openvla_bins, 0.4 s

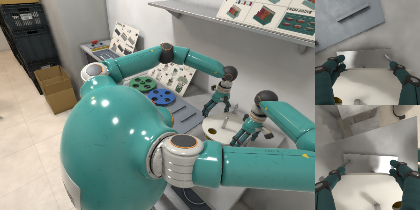R 382 167 773, -4 79 61, -88 26 -39, 104, tips 0 -61 145, 12 60 147, -12 60 146. L 307 45 925, -5 78 62, 97 -13 23, 104, tips 0 62 146, 12 -60 147, -12 -60 147. Base. Camera 748, 4 -78 -62

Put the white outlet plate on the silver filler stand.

132 133 116 128 128 128 209 128 129 128 128 128 128 128 129 128 123 117 135 128 128 128 208 128 128 128 128 128 128 128 126 128 128 128 128
